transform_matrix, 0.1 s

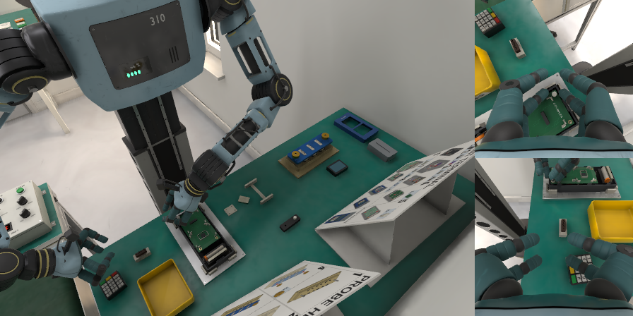R 253 -290 65, 1 77 -64, 100 -2 0, 34, tips 19 -25 110, 19 25 110, -19 25 109, -19 -25 109. L 249 -113 62, -31 -51 -80, -86 51 0, 16, tips 19 16 131, 19 -16 131, -19 -16 131, -19 16 131. Base. Camera 726 -189 741, -57 37 -73, 60 80 -6
right matrix: 0.010 1.000 0.014 0.253 0.638 -0.017 0.770 -0.290 0.770 0.002 -0.638 0.065; gripper: 0.034; thumb: 0.019 -0.025 0.110; index: 0.019 0.025 0.110; middle: -0.019 0.025 0.109; ring: -0.019 -0.025 0.109
left matrix: -0.409 -0.860 -0.306 0.249 -0.689 0.510 -0.514 -0.113 0.598 0.000 -0.801 0.062; gripper: 0.016; thumb: 0.019 0.016 0.131; index: 0.019 -0.016 0.131; middle: -0.019 -0.016 0.131; ring: -0.019 0.016 0.131
base: 0.000 0.000 0.000

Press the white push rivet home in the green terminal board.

right index: 0.019 0.025 0.109
left matrix: -0.411 -0.858 -0.308 0.249 -0.688 0.514 -0.513 -0.112 0.598 0.001 -0.801 0.068; middle: -0.019 -0.017 0.132; ring: -0.019 0.017 0.131
